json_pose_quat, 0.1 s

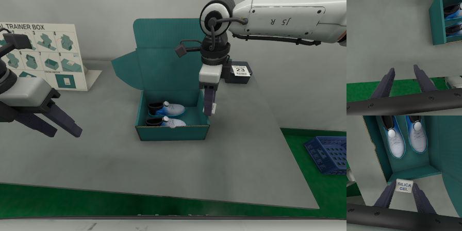R 463 -126 137, -6 -13 -99, 94 -35 -1, 51. L 334 291 177, 9 0 -100, 0 -100 0, 58. Base. Head 0 52. Camera 145 0 484, 62 0 -78, 0 -100 0
{"right": {"position": [0.463, -0.126, 0.137], "rotation": [0.038, 0.819, 0.568, -0.063], "gripper": 0.051}, "left": {"position": [0.334, 0.291, 0.177], "rotation": [0.002, -0.999, 0.002, -0.043], "gripper": 0.058}, "base": [0.000, 0.000, 0.000], "head": [0.001, 0.901]}

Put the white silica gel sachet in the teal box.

{"right": {"position": [0.492, -0.090, 0.140], "rotation": [0.046, 0.728, 0.682, -0.050], "gripper": 0.050}, "left": {"rotation": [0.001, -0.999, 0.002, -0.043]}}
